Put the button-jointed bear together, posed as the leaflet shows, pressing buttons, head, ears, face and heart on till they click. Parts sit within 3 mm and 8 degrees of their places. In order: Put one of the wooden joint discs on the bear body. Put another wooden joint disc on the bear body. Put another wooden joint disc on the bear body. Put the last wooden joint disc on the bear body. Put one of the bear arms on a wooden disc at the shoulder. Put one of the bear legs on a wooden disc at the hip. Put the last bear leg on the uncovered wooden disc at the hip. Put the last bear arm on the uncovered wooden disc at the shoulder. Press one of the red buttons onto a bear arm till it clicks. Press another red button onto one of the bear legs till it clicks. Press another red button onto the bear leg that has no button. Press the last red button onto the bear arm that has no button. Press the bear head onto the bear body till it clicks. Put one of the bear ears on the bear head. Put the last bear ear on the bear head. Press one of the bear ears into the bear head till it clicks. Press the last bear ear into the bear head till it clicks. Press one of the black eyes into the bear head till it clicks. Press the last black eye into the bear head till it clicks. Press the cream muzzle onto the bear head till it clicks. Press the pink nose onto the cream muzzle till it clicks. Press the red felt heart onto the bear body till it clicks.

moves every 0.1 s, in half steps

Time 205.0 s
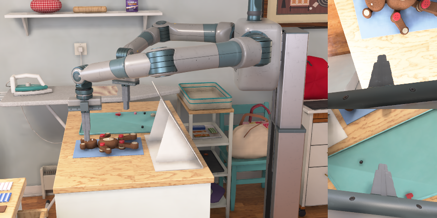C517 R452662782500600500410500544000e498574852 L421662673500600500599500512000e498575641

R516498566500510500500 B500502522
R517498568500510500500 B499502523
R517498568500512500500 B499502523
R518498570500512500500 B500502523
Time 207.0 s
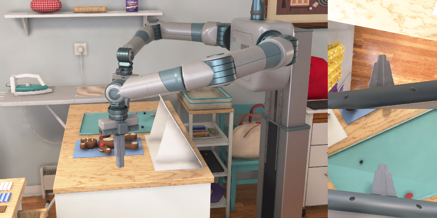C517 R452662783499600500410500544000e489572857 L461661607500600500589500546000e544575604

R515500562500510500500e532500544 B500502521
R516498559500510500500 B500502520
R515496558500510500500 B500501519
R514498556500510500500 B500501518
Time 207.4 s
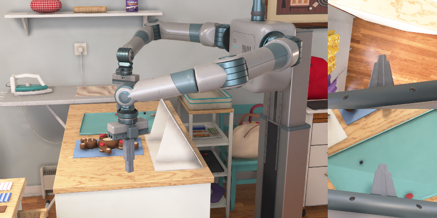C517 R452662782499600500410500544000e488572857 L470662598500600500586500551000e553576600

R514498553500508500500 B500501517
R512500550502508499500 B500502516
R511498545502508499500 B500501514
R511498541 B500501513
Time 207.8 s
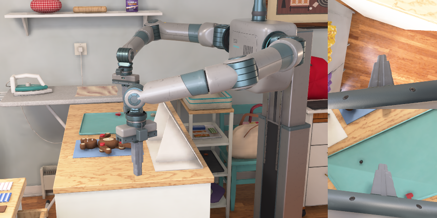C517 R452662783500600500410500544000e488572858 L477662591500600500583500555000e560576596

R510498539500506500500 B500501512
R509498535500506500500 B500501511
R508498530500506500500 B500501510
R508498526500504500500 B500501509
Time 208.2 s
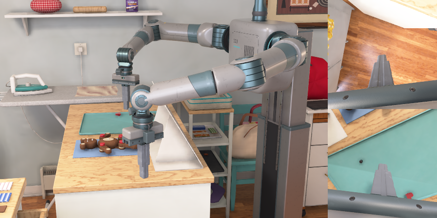C517 R452662783500600500410500544000e488573858 L482661586500600500582500558000e565576594

R507498522500504500500 B500501507
R507498517 B500500505
R505498514 B500500504
R505498511500502500500 B500500503
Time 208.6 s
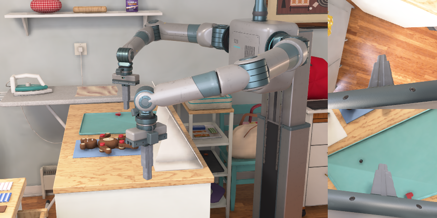C517 R452662783500600500410500544000e488573858 L485661584500600500581500559000e568576593

hold
R504498502
hold
hold
R514504495500500500524
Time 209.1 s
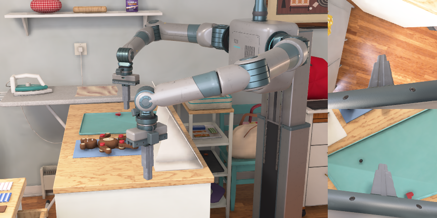C517 R452662784500600500411500545000e489573859 L485662584500600500581500559000e568576593

R529512493
R552526487
R571536484500502500500
R581546481
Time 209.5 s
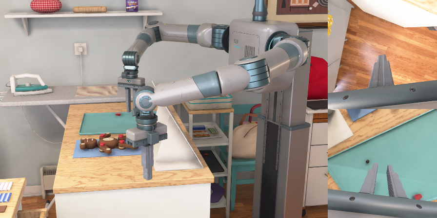C517 R461667782500600500411500545024e489575859 L485662584500600500581500559000e568576593

R583548480
R565544483
R545534489
R524522493
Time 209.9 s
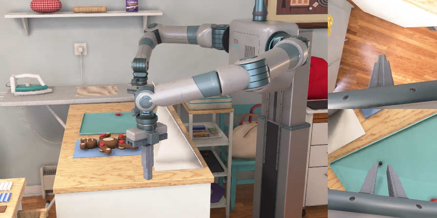C517 R471674779500600500411500545024e488578858 L485662584500600500581500559000e568576593

hold
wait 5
R502498499
hold
R503498498
